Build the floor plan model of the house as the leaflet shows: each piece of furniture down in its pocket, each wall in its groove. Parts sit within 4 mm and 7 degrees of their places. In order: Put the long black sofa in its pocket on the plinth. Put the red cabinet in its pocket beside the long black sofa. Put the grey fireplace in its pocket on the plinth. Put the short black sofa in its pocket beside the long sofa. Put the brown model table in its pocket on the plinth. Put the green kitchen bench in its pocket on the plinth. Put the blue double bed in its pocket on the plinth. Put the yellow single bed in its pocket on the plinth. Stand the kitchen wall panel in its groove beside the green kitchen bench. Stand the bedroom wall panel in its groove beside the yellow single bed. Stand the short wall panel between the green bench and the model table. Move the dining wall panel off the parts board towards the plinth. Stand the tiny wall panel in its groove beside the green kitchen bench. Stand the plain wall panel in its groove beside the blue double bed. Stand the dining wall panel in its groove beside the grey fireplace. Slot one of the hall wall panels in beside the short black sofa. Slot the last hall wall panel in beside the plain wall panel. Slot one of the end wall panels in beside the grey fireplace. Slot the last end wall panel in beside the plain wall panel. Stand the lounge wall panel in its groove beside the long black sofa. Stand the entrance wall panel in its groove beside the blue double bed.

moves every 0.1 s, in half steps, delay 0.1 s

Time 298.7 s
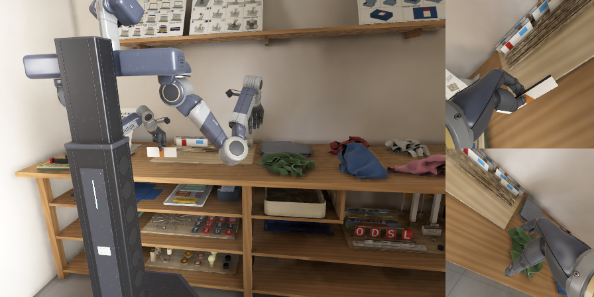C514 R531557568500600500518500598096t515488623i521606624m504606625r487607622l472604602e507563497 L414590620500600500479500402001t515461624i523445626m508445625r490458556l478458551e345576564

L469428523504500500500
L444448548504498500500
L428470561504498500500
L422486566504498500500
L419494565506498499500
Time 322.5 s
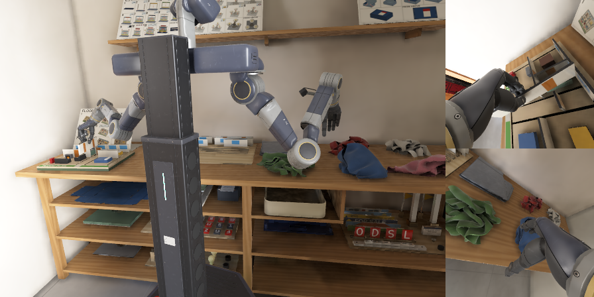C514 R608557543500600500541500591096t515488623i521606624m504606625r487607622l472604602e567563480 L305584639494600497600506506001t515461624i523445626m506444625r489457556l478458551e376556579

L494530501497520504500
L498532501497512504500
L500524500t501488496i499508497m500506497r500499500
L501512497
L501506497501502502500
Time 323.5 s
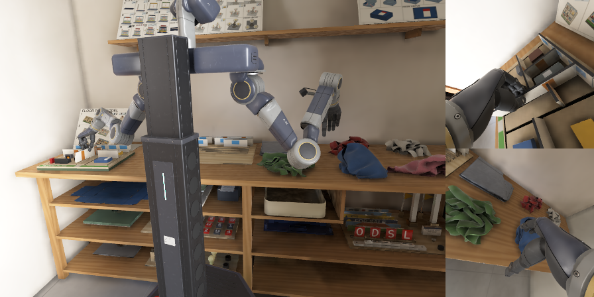C514 R608557543500600500541500591096t515488623i521606624m504606625r487607622l472604602e567563480 L303594640491600496599508489001t515461624i524445625m506445625r490457556l478458551e379561575

L499498498500506500500
L499498498502506499500
L499498498502506499500
L498500496500506500500
L498500496500504500500
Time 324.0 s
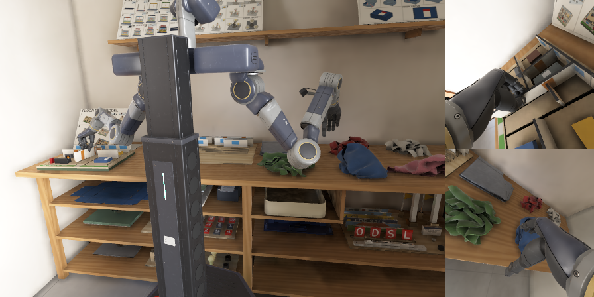C514 R608557543500600500541500591096t515488623i521606624m504606625r487607622l472604602e567563480 L303594640491600497598508484001t515461624i524445625m506445625r490457556l478458551e378561574

L499500498500504500500
L499502498502500499500
L501504497504496498500
L501506497504492495500
L501506497504492495500
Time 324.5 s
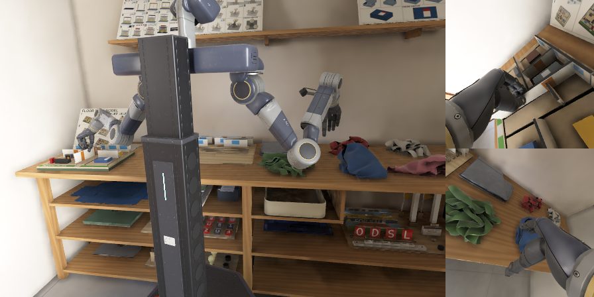C514 R608557543500600500541500591096t515488623i521606624m504606625r487607622l472604602e567563480 L303595640492600498598508483001t515461624i524445626m506445625r490457556l478458551e379561574

L501506497505494497500
L501506497
L501504497504500500500
L499504498504502500500
hold
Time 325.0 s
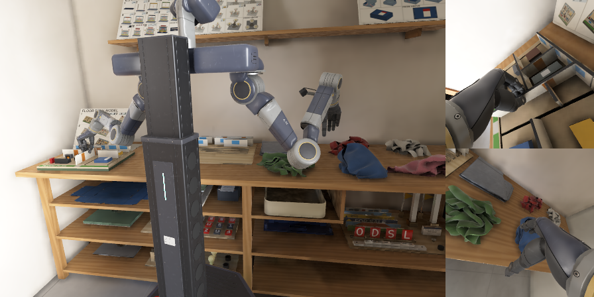C514 R608557543500600500541500591096t515488623i521606624m504606625r487607622l472604602e567563480 L303597640495600501599506488001t515461624i524445625m506445625r490457556l478458551e379562574

L499498498502500499500
hold
Lt502487496i498508497
Lt502490497i498506498m500504498
Lt501497499i499502499m500501499
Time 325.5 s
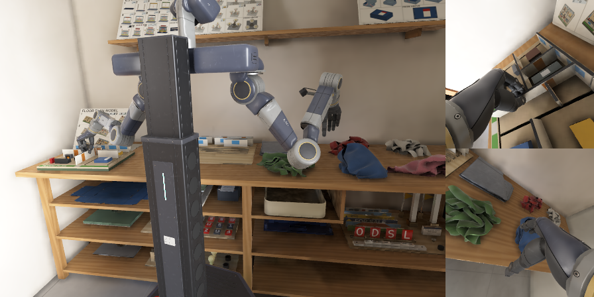C514 R608557543500600500541500591096t515488623i521606624m504606625r487607622l472604602e567563480 L303597640495600503599505487001t515461624i524445625m506445625r490457556l478458551e379562574

Lt500501500i500499500m500499500
Lt500502500i501498500m500498500
Lt500503500i500497500m500497500
Lt500504500i500496500m500496500
Li500496500m500498500r500501501l500500501
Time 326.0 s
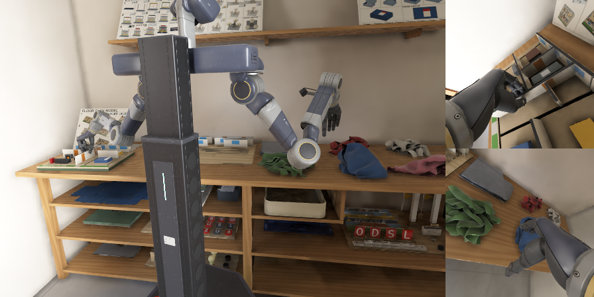C514 R608557543500600500541500591096t515488623i521606624m504606625r487607622l472604602e567563480 L303597640495600503599505487008t515465625i524442626m506441625r490457556l478458551e379562574

L501500497m500498500r500502503l501501504
L501498497i500499500r501503505l501503504
L501484497r500502506l500501504
L502466499500502500500m500499501r500501504l500500502
L517446507500510500500l501500502
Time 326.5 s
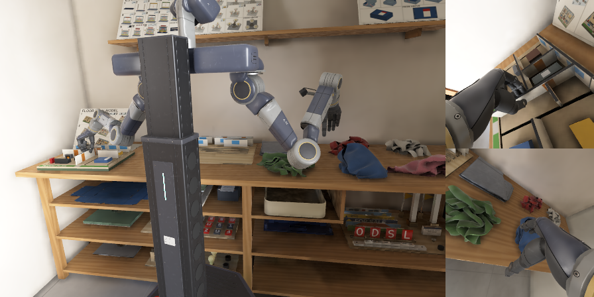C514 R608557543500600500541500591096t515488623i521606624m504606625r487607622l472604602e567563480 L303595640495600503599505487013t515467625i524439626m506439625r490460562l478460555e379562574

L538436516500520500500r500500502l501500502e494498497
L566452531499522498500r500500502e504506498
L586474543499520498500r500500502l500500502
L597490551499524498500r500500502
L597496551499528498500
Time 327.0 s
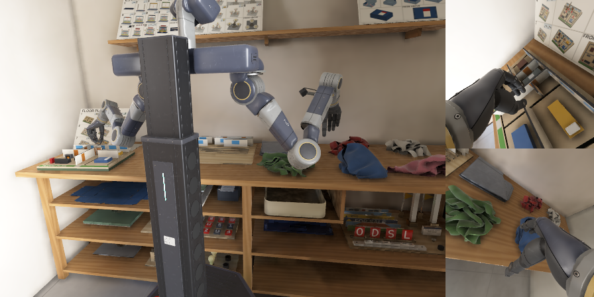C514 R608557543500600500541500591096t515488623i521606624m504606625r487607622l472604602e567563480 L319583648496600503595505470013t515467625i524439626m506439626r490460565l479460558e380563574

L596500549499528498500l500500501
L597500546499528498500
L595498547499528498500e516506509
L596500549499528498500e513502511
L596500549499528498500e513502516
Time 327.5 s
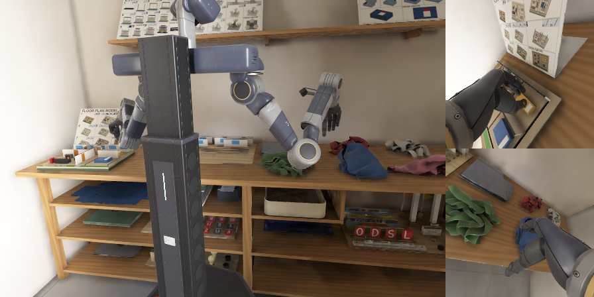C514 R608557543500600500541500591096t515488623i521606624m504606625r487607622l472604602e567563480 L347583662497600503583504445013t515467625i524439626m506439626r490460566l478461559e387567577

L596500549499528498500
L596498549500528500500
L596498549500528500500
L596498549499528498500
L595498547499528498500
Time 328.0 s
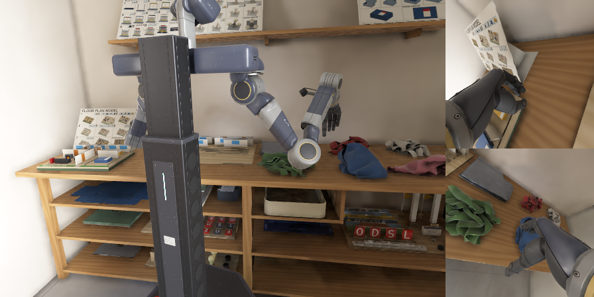C514 R608557543500600500541500591096t515488623i521606624m504606625r487607622l472604602e567563480 L374583676498600502566503425013t515467625i524439626m506439626r490460566l478461559e391567583

L595500547499528498500e511484533
L596500549499528498500
L596498549500528500500
L596498549500528500500
L596498549500528500500
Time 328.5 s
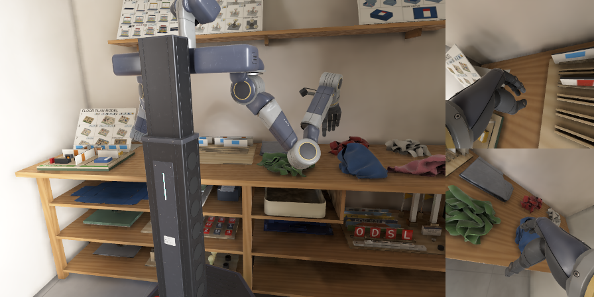C514 R608557543500600500541500591096t515488623i521606624m504606625r487607622l472604602e567563480 L404583691499600501540501408013t515467625i524439626m506439626r490460566l478461559e397561596

L595498547499528498500
L595498547501526497500
L593500548502524499500e533466546
L590504545500522500500e537464544
L581510541500520500500e540470538
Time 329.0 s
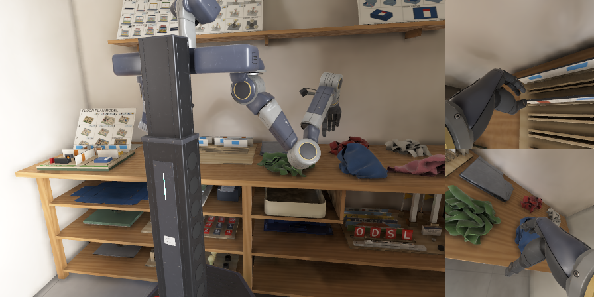C514 R608557543500600500541500591096t515488623i521606624m504606625r487607622l472604602e566563480 L428584704500600500519500402013t515467625i524439626m506439626r490460566l478461559e405555606

L553514527502518499500
L522512511502514499500
L504506503
L499502498
hold
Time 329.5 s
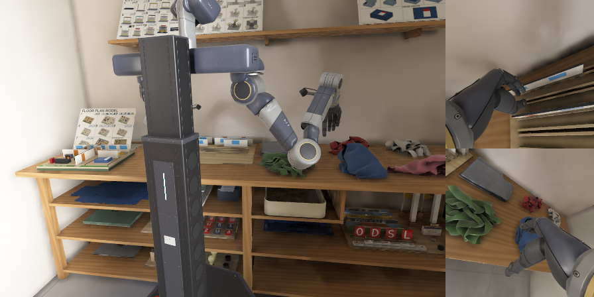C514 R608557543500600500541500591096t515488623i521606624m504606625r487607622l472604602e567563480 L439587709500600500507500400013t515467625i524439626m506439626r490460566l478461559e411551611

hold
B500499499
B502495490
B505488473
B508480457
B511473446
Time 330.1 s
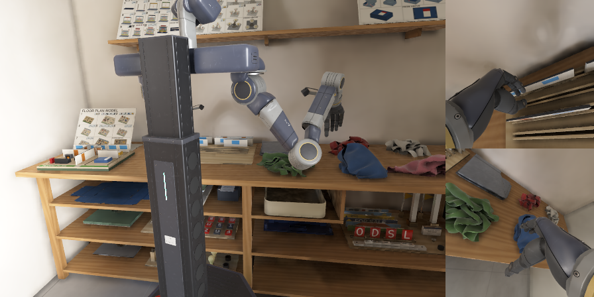C514 R612556535500600500546500589096t515488623i521606624m504606625r487607622l472604602e569563472 L452587710501600500501500400013t515467625i524439626m506439626r490460566l478461559e424551615

B512471441
B510473444
B508477453
B506484468
B503494485
